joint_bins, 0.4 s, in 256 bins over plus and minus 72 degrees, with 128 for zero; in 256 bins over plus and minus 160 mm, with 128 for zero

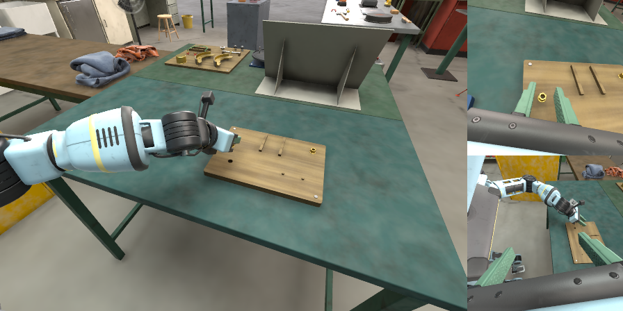R joints 114 48 -21 120 -57 91 -6, 345 -166 397, 14 81 -57, 98 -4 19, 110. L joints 106 40 -84 101 -143 50 56, 673 130 52, 76 -30 -58, -36 -93 0, 32. Torso joints 374. Camera 207 18 422, 72 16 -68, 22 -98 0

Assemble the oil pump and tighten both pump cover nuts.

128 128 128 128 128 128 128 255 125 127 128 126 125 126 128 75 128
